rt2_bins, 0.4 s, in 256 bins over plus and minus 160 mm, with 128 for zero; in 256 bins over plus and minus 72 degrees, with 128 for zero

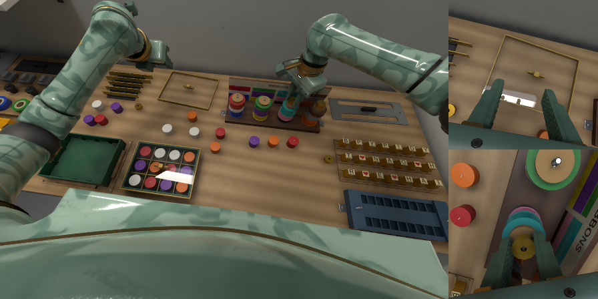R 549 -159 112, -1 1 -100, 84 54 0, 26. L 574 273 181, 57 -1 -82, 0 -100 1, 47. Base. Camera 122 9 568, 43 6 -90, 14 -99 0

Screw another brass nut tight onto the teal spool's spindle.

0 128 128 128 128 128 130 170 128 128 128 128 128 128 146 128 128 128
